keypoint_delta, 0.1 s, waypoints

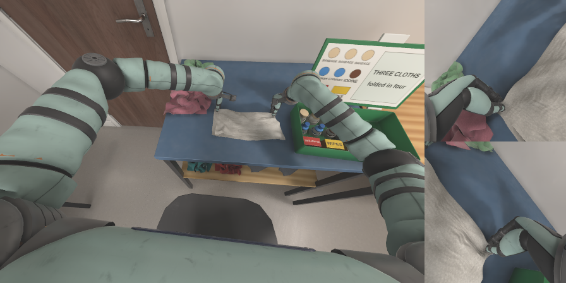R 265 501 407, 0 98 -21, -2 21 98, 0, tips 13 34 105, 18 43 106, 3 39 104. L 18 504 436, -4 98 -21, -19 -21 -96, 0, tips 13 -33 105, 18 -42 106, 7 -42 106. Base. Head 6 54. Camera 1340, -1 89 46, 100 1 0

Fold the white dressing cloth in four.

R500500500500499499500499499t503529485i497480490m501493496 L500500500500500500500500500t503471485i497519490m497510494 B500500500
